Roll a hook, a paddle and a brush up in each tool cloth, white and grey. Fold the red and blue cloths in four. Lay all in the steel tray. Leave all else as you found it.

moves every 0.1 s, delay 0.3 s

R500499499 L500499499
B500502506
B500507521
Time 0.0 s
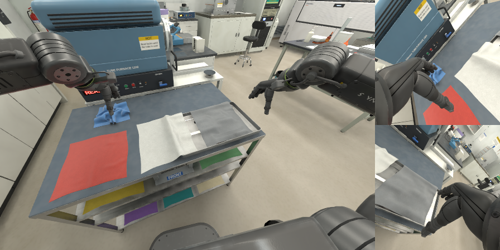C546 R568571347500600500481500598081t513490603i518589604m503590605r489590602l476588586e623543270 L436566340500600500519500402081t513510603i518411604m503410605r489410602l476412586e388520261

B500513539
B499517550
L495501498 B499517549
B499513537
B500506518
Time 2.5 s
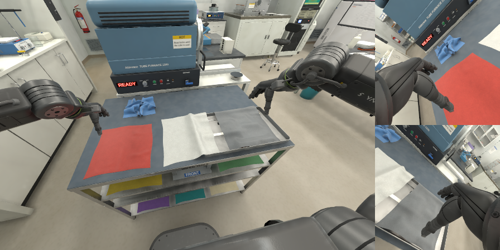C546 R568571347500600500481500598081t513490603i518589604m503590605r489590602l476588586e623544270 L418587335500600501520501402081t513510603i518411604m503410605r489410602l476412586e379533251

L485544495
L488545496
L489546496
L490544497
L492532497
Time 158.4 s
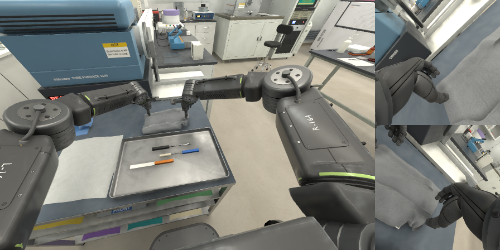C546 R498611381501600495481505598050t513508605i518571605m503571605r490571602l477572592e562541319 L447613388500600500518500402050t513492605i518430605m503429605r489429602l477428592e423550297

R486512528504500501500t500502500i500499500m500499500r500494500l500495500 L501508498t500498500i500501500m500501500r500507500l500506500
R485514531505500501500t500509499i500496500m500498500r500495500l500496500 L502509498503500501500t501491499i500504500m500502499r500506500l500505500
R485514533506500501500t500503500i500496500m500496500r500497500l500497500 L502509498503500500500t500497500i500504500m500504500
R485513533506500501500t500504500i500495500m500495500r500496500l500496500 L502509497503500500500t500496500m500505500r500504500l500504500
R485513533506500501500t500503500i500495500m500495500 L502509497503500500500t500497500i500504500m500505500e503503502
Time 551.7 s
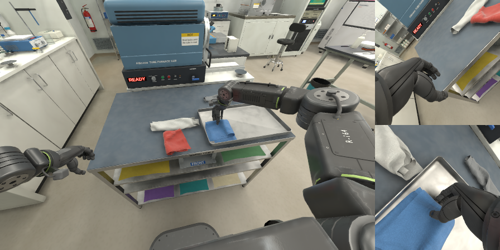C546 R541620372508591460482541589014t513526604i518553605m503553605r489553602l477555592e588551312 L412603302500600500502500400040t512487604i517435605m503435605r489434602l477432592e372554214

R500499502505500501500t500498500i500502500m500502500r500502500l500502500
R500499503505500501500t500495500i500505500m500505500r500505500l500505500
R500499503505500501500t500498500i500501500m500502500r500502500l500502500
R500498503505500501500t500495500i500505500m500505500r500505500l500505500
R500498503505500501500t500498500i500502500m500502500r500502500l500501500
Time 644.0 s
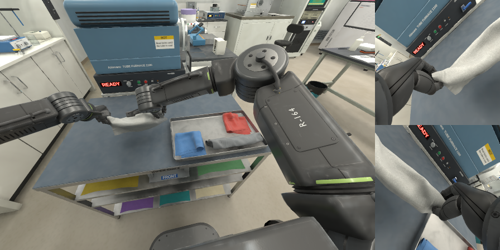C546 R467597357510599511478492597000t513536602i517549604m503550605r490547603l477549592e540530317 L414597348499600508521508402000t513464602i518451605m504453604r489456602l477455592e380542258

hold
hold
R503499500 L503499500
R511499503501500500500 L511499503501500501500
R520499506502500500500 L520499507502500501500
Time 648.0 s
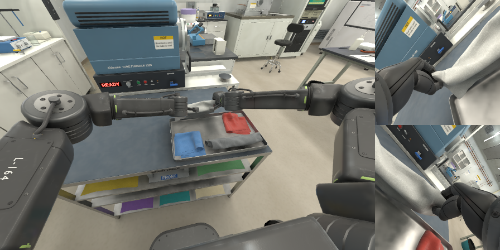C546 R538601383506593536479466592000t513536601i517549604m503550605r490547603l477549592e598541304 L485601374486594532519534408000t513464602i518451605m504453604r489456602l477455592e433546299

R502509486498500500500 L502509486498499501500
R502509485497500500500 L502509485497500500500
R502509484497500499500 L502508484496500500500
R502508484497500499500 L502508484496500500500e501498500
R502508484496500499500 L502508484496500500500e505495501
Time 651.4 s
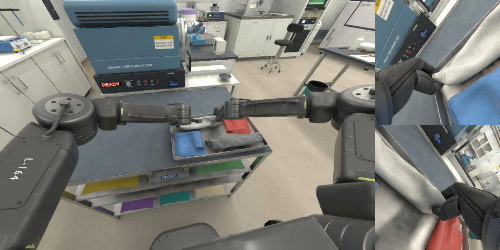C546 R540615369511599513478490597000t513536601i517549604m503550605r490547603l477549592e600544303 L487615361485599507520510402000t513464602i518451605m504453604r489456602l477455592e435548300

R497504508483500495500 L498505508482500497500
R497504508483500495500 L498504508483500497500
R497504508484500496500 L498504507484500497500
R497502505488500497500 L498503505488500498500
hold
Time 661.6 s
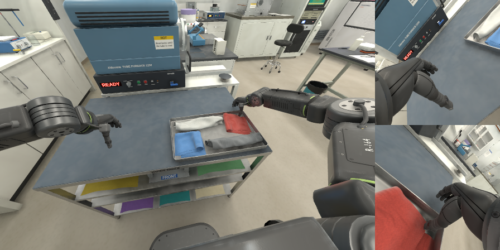C546 R575620398498599510482490598066t512500605i518578605m503579605r489579602l477580590e601552303 L434588323500600500505500400080t513507604i517415605m503415605r489415602l477415587e377538250

R500488499
R500483499
R500480499e501491499
R500479499e502491497
R500479497t500499500i500502500m500501500r500502500l500502499e503490496
R499475490499499500500e507489494
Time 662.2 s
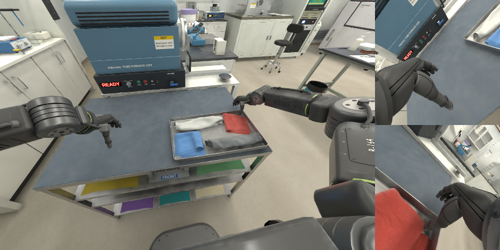C546 R575617398498599510482490598066t512500605i518578605m503579605r489579602l477580590e601552303 L434588323500600500505500400080t513507604i517415605m503415605r489415602l477415587e377538250

R497471482498499500500t500498500i500503500m500503500r500503500l499503499e512486488
R495467475497498500500
R493465471497498500500t500497500i500503500m500503500r500502500l499503499
R493464470497498499500l500502499
R492465469497497499500r500502500 L500499499
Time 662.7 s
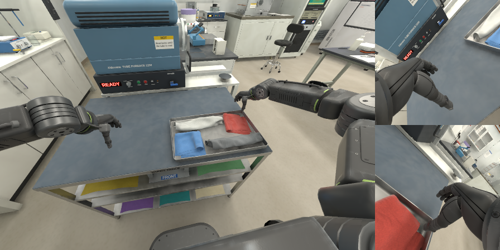C546 R575608395498600509481491598070t512498605i518581605m503581605r489582602l477581589e604547300 L434588323500600500504500400080t513507604i517415605m503415605r489415602l477415587e377538250

R491471467497497499500
R489478463497497500500t500499500
R487483460498497500500
R486486459498497500500i500501500m501501500
R485487458498497500500
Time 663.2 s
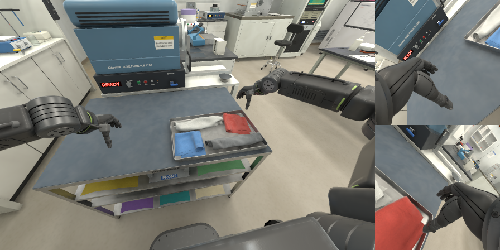C546 R572596384499600506478494597075t512495605i518584605m503583605r489584602l477583588e611543293 L434588323500600500505500400080t513507604i517415605m503415605r489415602l477415587e377538250

R485488458498497500500m500501500r500501500l500501499
R485487458498497500500
R486488458498497500500t501499500m500501500
R486487458498497500500
R486488458498497500500i500501500m500501500r500501500l499503498
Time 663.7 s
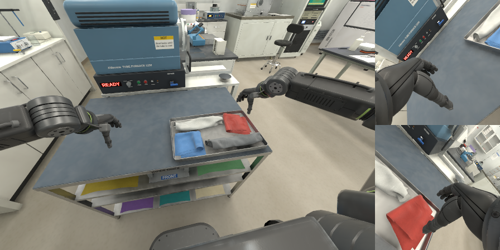C546 R568591370499600504475496597077t512494605i518585605m504584605r489584602l477583588e617544284 L434588323500600500504500400080t513507604i517415605m503415605r489415602l477415587e377538250

R486488458498497499500
R486488458498497499500m500501500
R486488458498497499500
R486488460498497500500
R490491470
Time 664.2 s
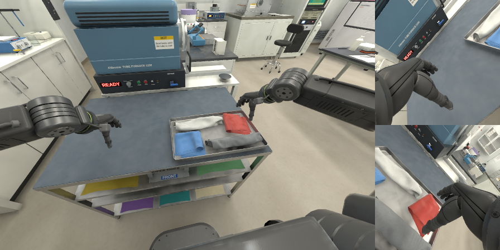C546 R562586353499600502471498596079t513493604i518586605m503585605r489586602l477582589e621546276 L434588323500600500504500400080t513507604i517415605m503415605r489415602l477415587e377538250

R494495482
hold
hold
hold
hold
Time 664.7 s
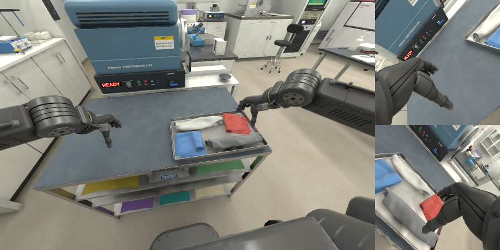C546 R558583342500600500468499595080t513493604i518586605m503586605r489586602l477582589e623548271 L434588323500600500504500400080t513507604i517415605m503415605r489415602l477415587e377538250

hold
hold
hold
hold
hold
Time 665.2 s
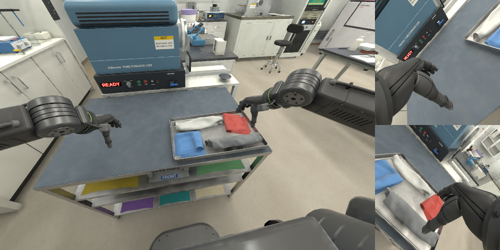C546 R558583341500600500468500595080t513493604i518586605m503586605r489586602l477582589e623548271 L434588323500600500504500400080t513507604i517415605m503415605r489415602l477415587e377538250

hold
hold
hold
hold
hold
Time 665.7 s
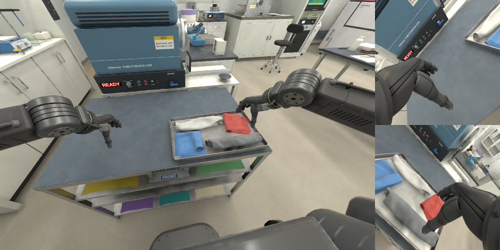C546 R558583341500600500468500595080t513493604i518586605m503586605r489586602l477582589e623548271 L434588323500600500505500400080t513507604i517415605m503415605r489415602l477415587e377538250

done
